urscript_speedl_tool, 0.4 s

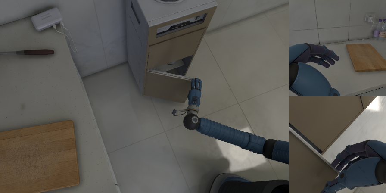R 335 1417 561, 15 66 74, 14 -75 64, 60, tips 15 3 143, 22 77 142, 6 79 141, -10 81 137. L 89 791 -61, -37 70 61, 90 11 42, 116, tips 15 27 139, 23 -111 142, 6 -111 142, -11 -112 137. Camera 1854, 4 94 33, 100 -4 0

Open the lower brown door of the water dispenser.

speedl(in_tool([-0.017, 0.083, -0.050, 0.03, 0.24, -0.24]), a=5) # right
rq_move(68) # right
set_thumb([0.000, -0.034, 0.003]) # right
set_index([0.001, 0.052, 0.002]) # right
set_middle([-0.001, 0.068, 0.009]) # right
set_ring([0.000, 0.035, 0.000]) # right
speedl(in_tool([0.002, 0.001, 0.002, 0.00, 0.00, 0.00]), a=5) # left
rq_move(0) # left
set_thumb([0.000, 0.000, 0.000]) # left
set_index([0.000, 0.000, 0.000]) # left
set_middle([0.000, 0.000, 0.000]) # left
set_ring([0.000, 0.000, 0.000]) # left
